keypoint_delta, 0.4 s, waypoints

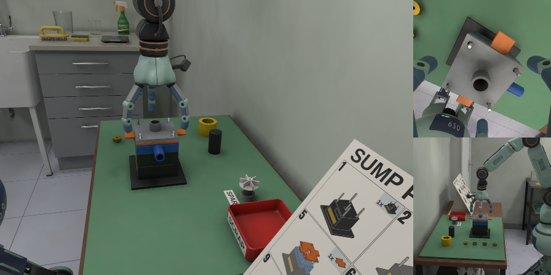R -105 279 644, -1 100 1, 26 1 -96, 126, tips 0 -71 147, 62 35 146, -61 36 147. Base. Camera 435, 3 45 90, 100 -6 0

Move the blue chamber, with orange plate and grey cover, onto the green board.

R500546500503501489498500510t500505500i495497500m504497500
